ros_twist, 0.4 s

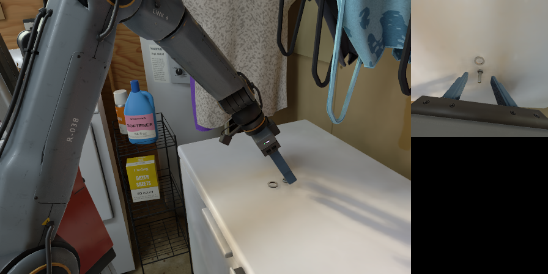R 313 608 35, 40 29 -87, -57 82 0, 68. Camera 503 -174 523, -44 79 -42, 89 45 -7

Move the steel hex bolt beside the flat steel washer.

twist: {linear: {x: -0.069, y: -0.050, z: 0.138}, angular: {x: -0.03, y: -0.01, z: 0.00}}
gripper: {position: 0.128}
